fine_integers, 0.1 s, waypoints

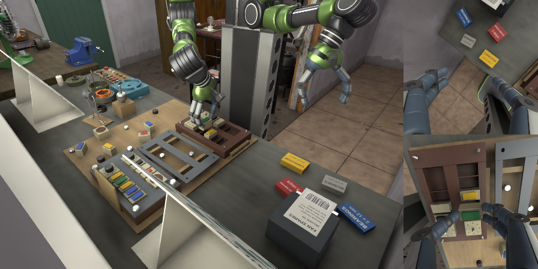R 346 66 97, 0 0 -100, 99 -16 0, 38, tips 0 -28 145, 12 27 146, -12 28 146. L 232 396 216, 17 27 -95, 39 -90 -19, 80, tips 0 49 146, 12 -48 147, -12 -48 147. Base. Camera 941 479 558, -66 -48 -59, -57 82 -3
34621,6566,9705,23966,20302,-36,3824,0,-2784,14495,1151,2747,14639,-1152,2753,14620,23171,39582,21569,-28380,-5430,-3193,7990,0,4863,14563,1151,-4836,14680,-1152,-4836,14680,0,0,0

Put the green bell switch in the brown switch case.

34726,6490,8107,24089,20262,44,2322,0,-1799,14261,1151,1850,14446,-1151,1876,14421,23134,39556,21592,-28477,-5336,-3270,7954,0,4796,14563,1151,-4779,14684,-1151,-4779,14684,50,-4,-3
